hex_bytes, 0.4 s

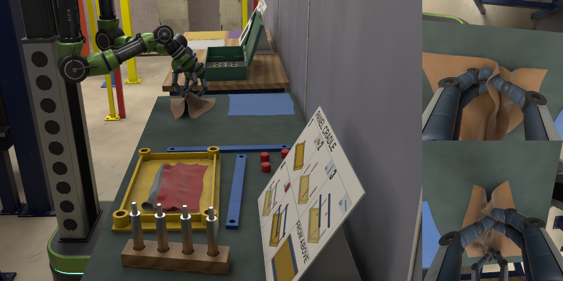R -124 576 1786, 0 100 0, -100 0 5, 0, tips 0 -6 142, 12 7 144, -12 7 144. L -92 654 1959, -1 100 0, 100 1 -5, 0, tips 0 6 141, 12 -9 144, -12 -8 144. Base. Camera 668, -2 40 92, 100 4 0

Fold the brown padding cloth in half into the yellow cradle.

7FD7FF7EF800800800FFF8008008008008008008008008008147EF7B880280181BFFF8007B07D18008427E58008427E5800800800
